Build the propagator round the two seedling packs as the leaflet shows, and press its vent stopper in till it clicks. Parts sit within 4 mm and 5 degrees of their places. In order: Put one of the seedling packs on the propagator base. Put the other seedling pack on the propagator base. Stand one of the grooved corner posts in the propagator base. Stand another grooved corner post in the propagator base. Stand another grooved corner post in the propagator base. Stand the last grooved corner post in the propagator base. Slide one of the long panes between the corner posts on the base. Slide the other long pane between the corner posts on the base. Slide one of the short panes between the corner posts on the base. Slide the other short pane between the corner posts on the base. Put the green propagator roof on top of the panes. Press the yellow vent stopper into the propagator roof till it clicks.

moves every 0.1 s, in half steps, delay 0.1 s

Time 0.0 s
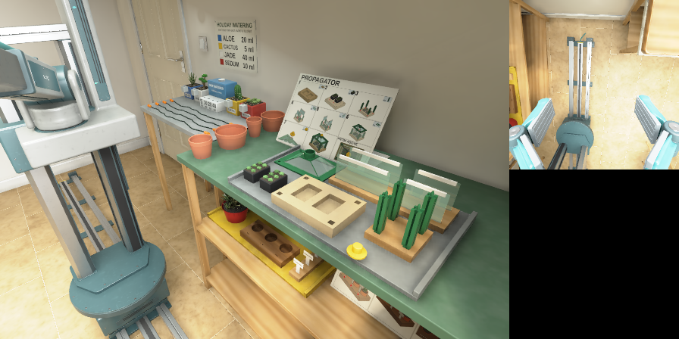C530 R422547287520598492432508427096e401498314

hold
R506502512497492501500
R513508528495480502500
R524514556488460501500
R535520584483440503500
R545524604478422505500
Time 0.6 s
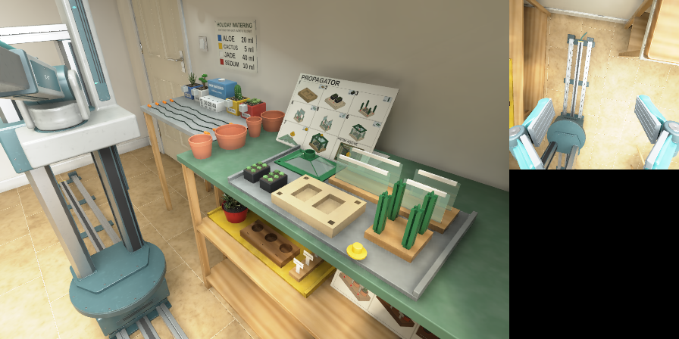C530 R424548292520597491443504418096e402499318

R553526616474410508500
R554528619472404508500
R552528618470402508500
R551526616469400509500
R548524612468400511500
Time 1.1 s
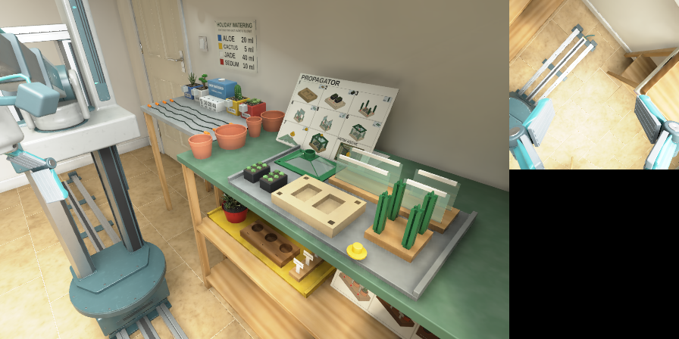C530 R435554316523596486505484401096e409505343

R548524608468398511500
R546524607467400513500
R545524604466400515500
R544524601466400515500
R545522599465400517500
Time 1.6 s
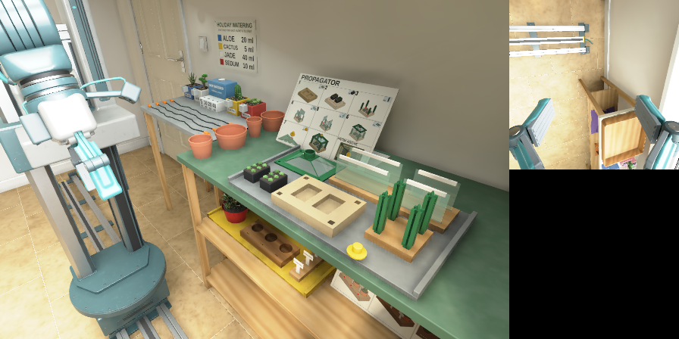C530 R445559339526595480569468436096e415511367

R544522599464402518500
R544522599464402518500
R543522596464402520500
R541522595464402520500
R542522593461404521500
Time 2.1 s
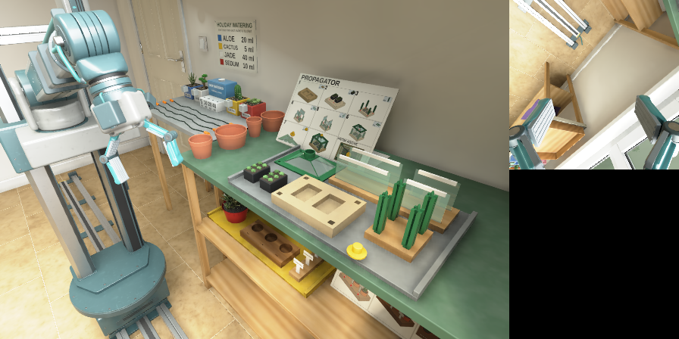C530 R454564359529593476596472506096e420517388

R541522595460404523500
R542522593460404523500
R542522593461404526500
R542520593461406526500
R541520595458406527500
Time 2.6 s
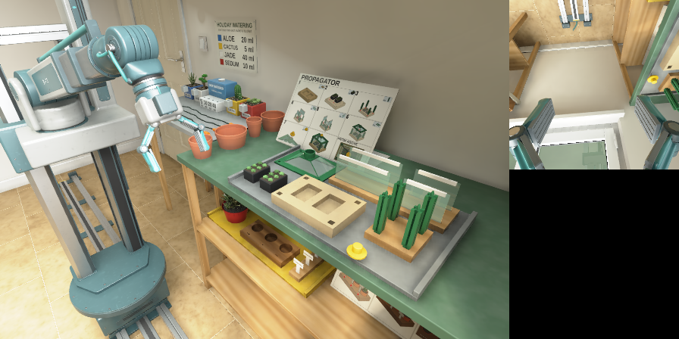C530 R463568378532590471571498571096e425522408

R543520596457406528500
R541522595457406528500
R543522594457408530500
R543522596458408531500
R543522596456410532500
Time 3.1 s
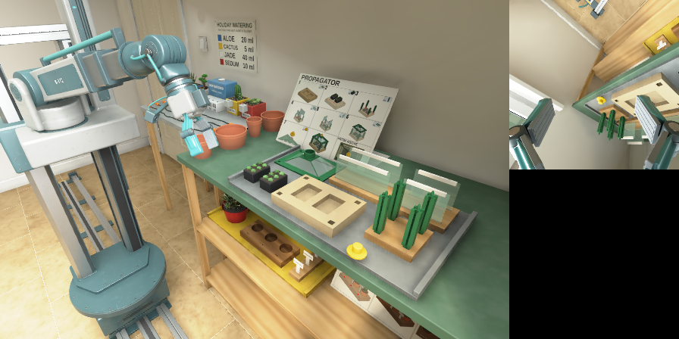C530 R471573398535587466509533594096e430528427

R542522598455410534500
R544522599455410534500
R544524601454410536500
R544524601454412536500
R545524604453412537500
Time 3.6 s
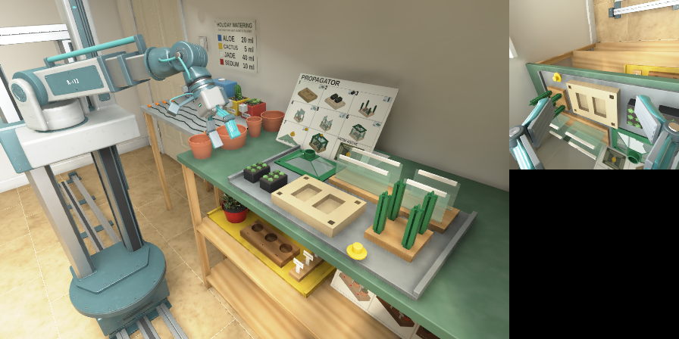C530 R480577418537584461444554563096e435533447

R546526607455414538500
R548528608454414540500
R549532610452414539500
R549542610451414541500
R548550612451416541500
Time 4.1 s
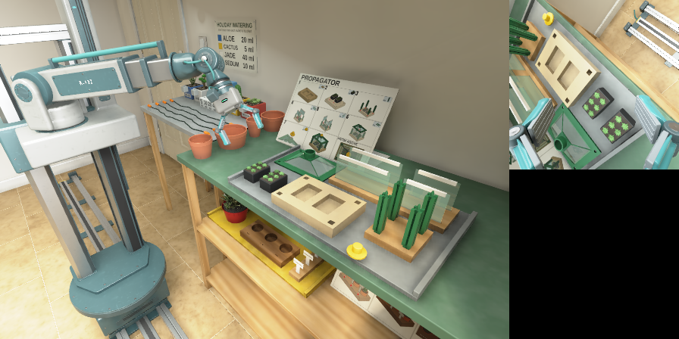C530 R490583441540581456410543497096e442539467

R545564604453420542500
R542576593455426538500
R531578570462438533500
R519570544472452526500
R509550522482470518500
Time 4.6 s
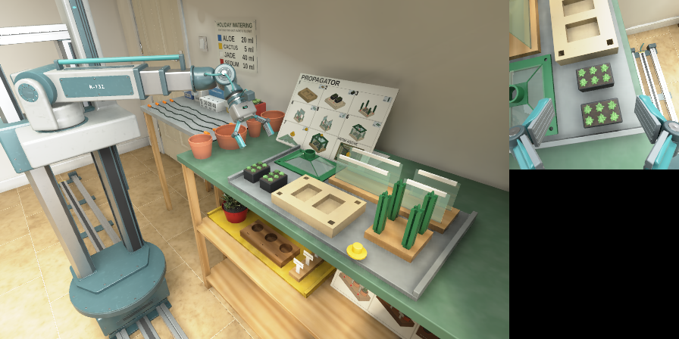C530 R499597460542577452419508442096e450552485

R503528508
hold
R499502502500498500500
hold
R500500500
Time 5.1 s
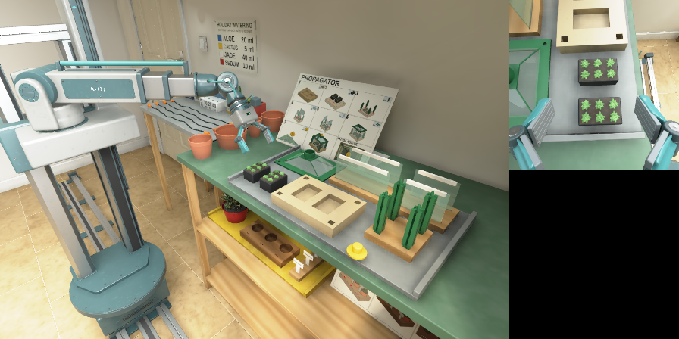C530 R500602462542577452425500434096e451557488

R500502500
R498514499
R495528497
R492546498
R488556497
R487552498
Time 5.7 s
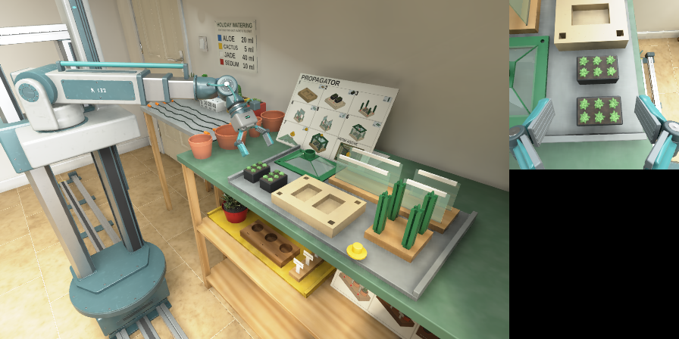C530 R499606461542577452425500434096e450560488

R491542500500498500500
R494526499
hold
hold
hold
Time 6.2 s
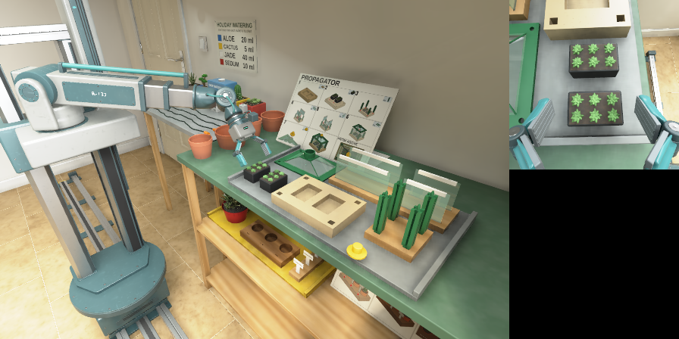C530 R497614461543577452426500433096e448567487

R500502500
R500516500
R500532500
R500544500
R500544500
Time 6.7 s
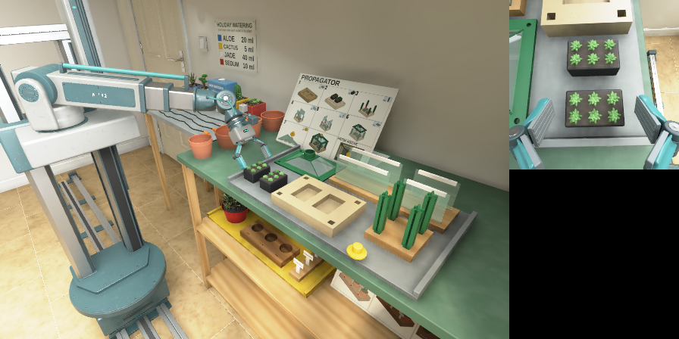C530 R497617461543577453426500433096e448569487

R500532500
hold
hold
R499502502500500500460
R499500502500500500460
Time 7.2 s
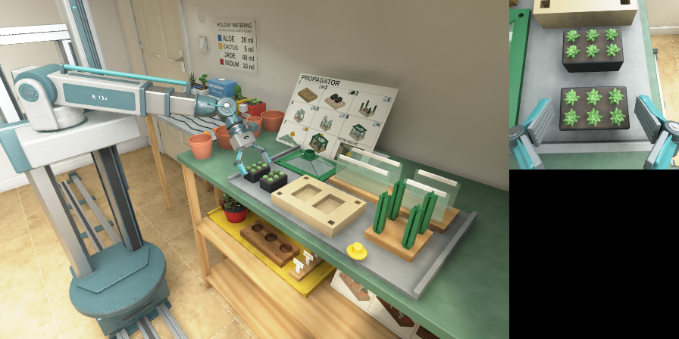C530 R497622461543577452426500433096e448574487

R500500500500500500460
hold
R500500500500500500460
R500500500500500500460
R500500500500500500490
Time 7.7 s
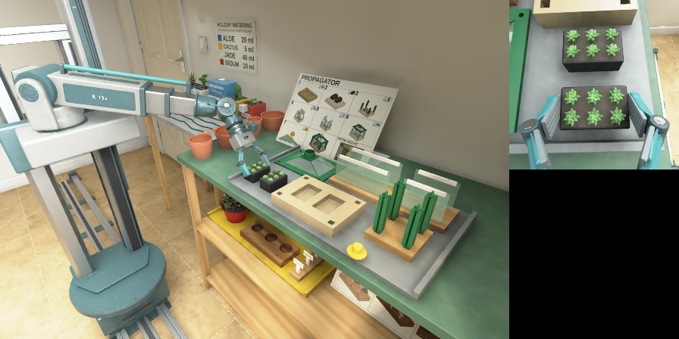C530 R497622461543577452426500433079e448574487

R500500500500500500490
R500500500500500500490
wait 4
R500482500
R504460497
R517432484
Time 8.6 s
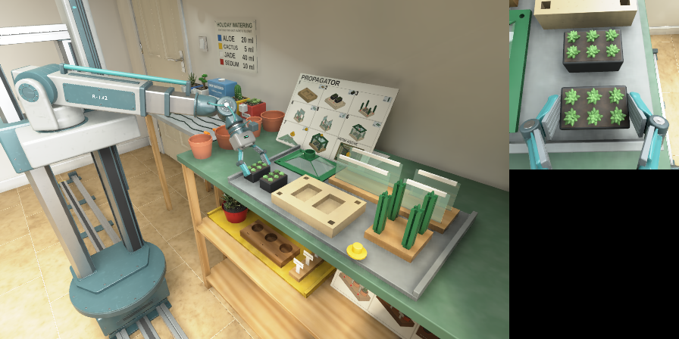C530 R497621461543577453426500433079e448573487

R532416466
R556422445
R573440426
R586464413
R592482405
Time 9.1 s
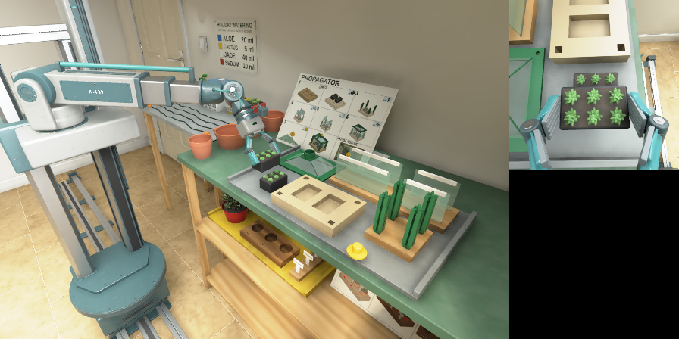C530 R507607452542577453426500433079e456562481

R596494402
R596500402
R592510406
R584518414
R565528434
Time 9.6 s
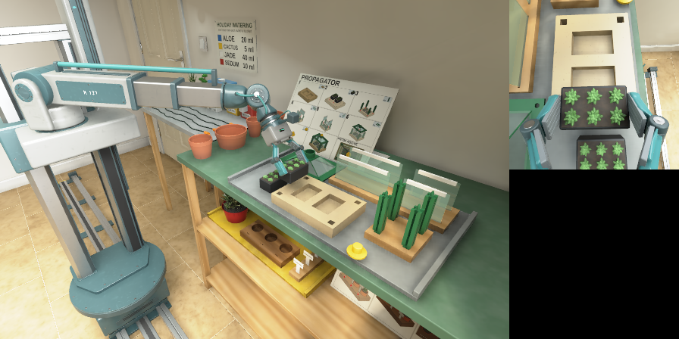C530 R526606432543577453426500433079e475560464

R543532456
R522526477
hold
hold
R500500500500502500500
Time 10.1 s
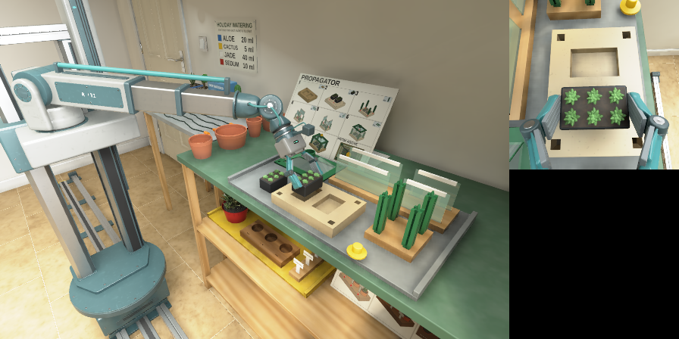C530 R533611424543577453426500433079e485565456

hold
hold
hold
R498510499
R498520499500498500500
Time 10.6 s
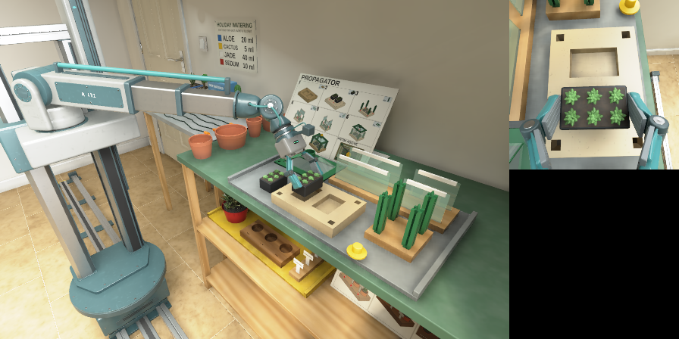C530 R533611424542577452425500434079e485565456

R498528499
R499530502
R499528502
R500524500
R500516500
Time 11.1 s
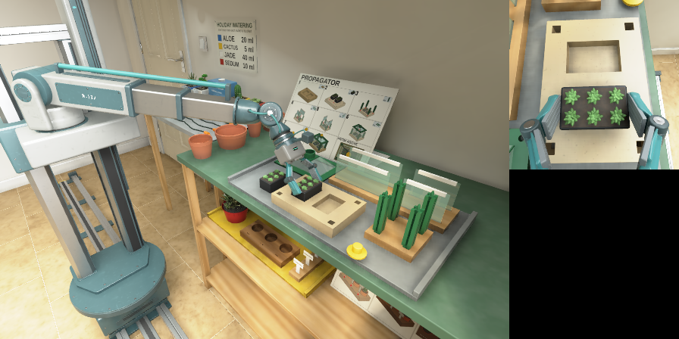C530 R533617424543577452426500433079e484570456

hold
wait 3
R500502500500500500513
hold
hold
R500502500
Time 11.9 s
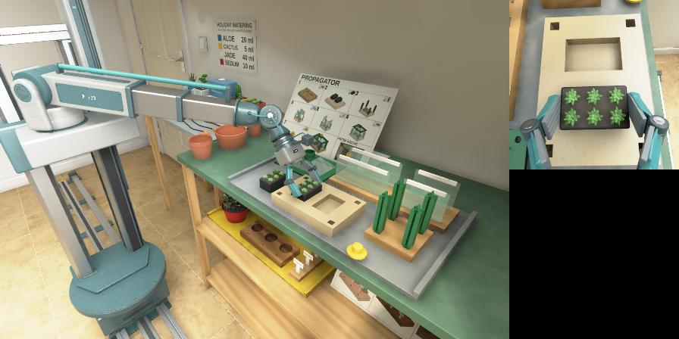C530 R533618424543577453426500433080e485571456

hold
hold
R500496500
R500480500
R496462503
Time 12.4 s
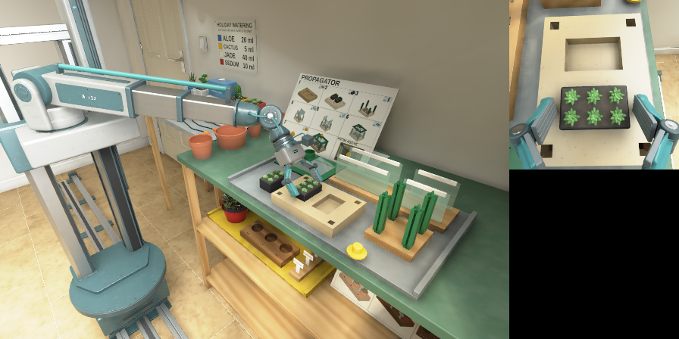C530 R533618424543577452426500433092e484571456

R476448522
R454444545500500500503
R429456568498500499500
R414476583498500499504
R409500587
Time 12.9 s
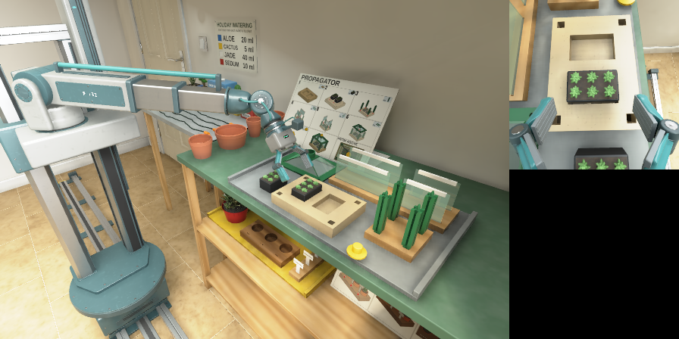C530 R525609432543577452426500433094e478564461

R414516581
R435530562498502499500
R457536539
R479530521500500500500
hold
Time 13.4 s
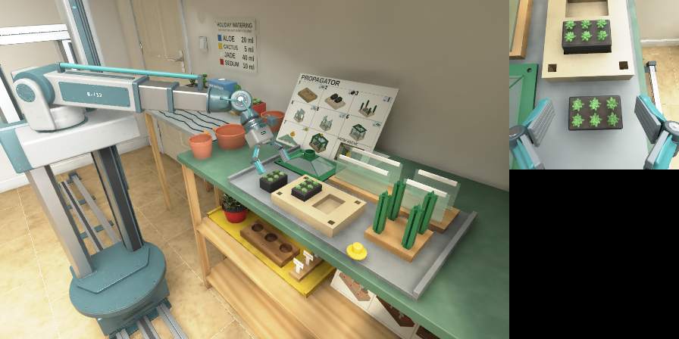C530 R511613446543576451425500434096e462566475

hold
hold
hold
R500516500
R500532500
R500546500
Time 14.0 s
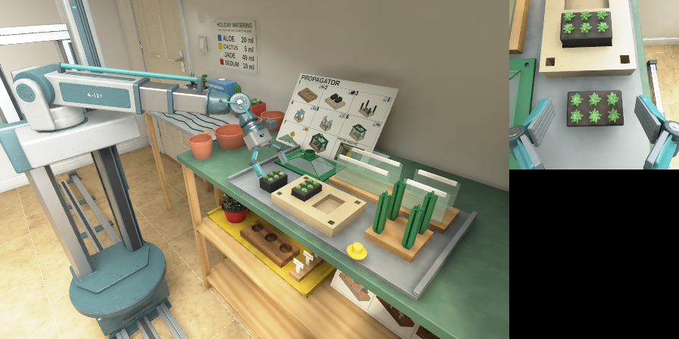C530 R510615446543576452426500433096e461568475

R500546500
R499532502
hold
hold
R500500500500500500460
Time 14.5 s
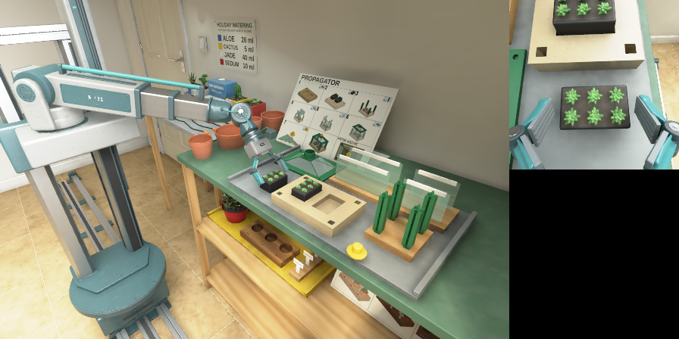C530 R510622446543576451426500433096e461575475

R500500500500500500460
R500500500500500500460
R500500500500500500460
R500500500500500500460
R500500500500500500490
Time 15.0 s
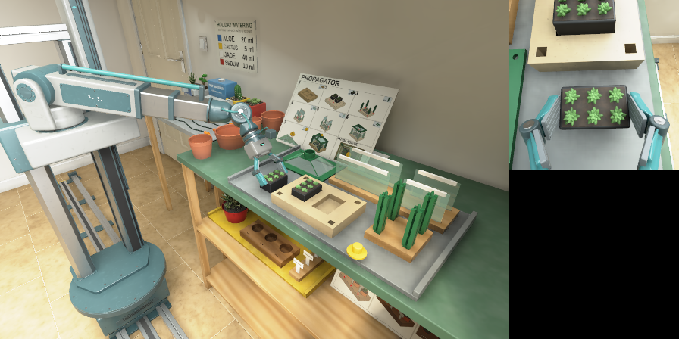C530 R510622446543576451426500433079e461575476

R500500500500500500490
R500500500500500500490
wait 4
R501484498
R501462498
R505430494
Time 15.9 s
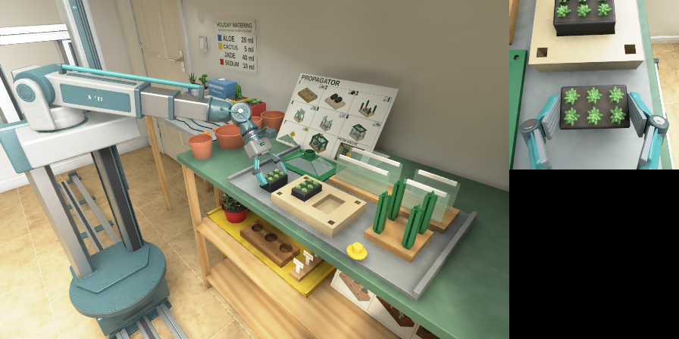C530 R510621446543576451426500433079e461574476

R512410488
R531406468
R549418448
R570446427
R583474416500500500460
